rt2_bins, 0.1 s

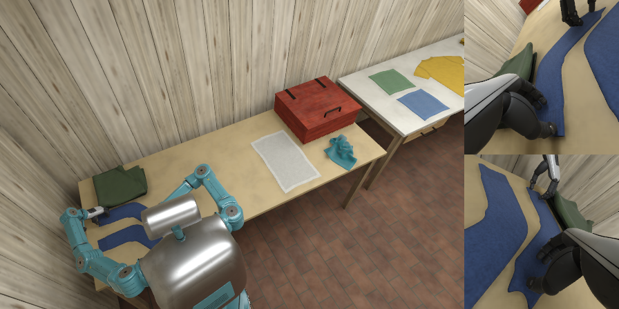R 456 69 824, -1 1 -100, 90 45 0, 37, tips 15 20 124, 21 73 125, 4 73 125. L 628 307 824, 0 0 -100, -34 94 0, 37, tips 15 -21 125, 21 -73 125, 4 -73 126. Base. Camera -403 37 2299, 53 -32 -78, -55 -83 -4

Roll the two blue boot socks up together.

0 128 128 127 128 128 128 155 128 128 128 128 128 128 128 128 128 128 128 128 128 128 128 156 128 128 128 128 128 128 128 128 128 128 128 128
